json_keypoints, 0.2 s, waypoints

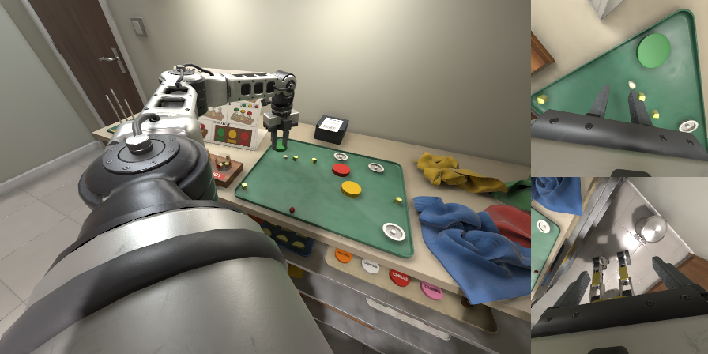R 372 -156 316, 0 0 -100, 0 -100 0, 110. L 396 574 74, -1 0 -100, 100 -4 -1, 34. Base. Head 63 42. Camera 79 74 440, 34 66 -67, 89 -46 0
{"right": {"points": [371.9, -155.6, 435.6, 372.0, -90.7, 315.6, 372.0, -220.7, 315.7]}, "left": {"points": [396.7, 574.4, 193.8, 422.6, 572.9, 73.6, 369.1, 575.2, 73.9]}, "base": [0.0, 0.0, 0.000], "head": [1.091, 0.728]}

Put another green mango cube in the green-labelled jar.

{"right": {"points": [372.4, -155.3, 435.5, 372.4, -90.4, 315.5, 372.4, -220.4, 315.6]}, "left": {"points": [454.6, 544.0, 174.0, 481.0, 546.6, 53.9, 427.7, 541.0, 54.1]}, "base": [-0.2, 0.0, 0.000], "head": [1.073, 0.725]}
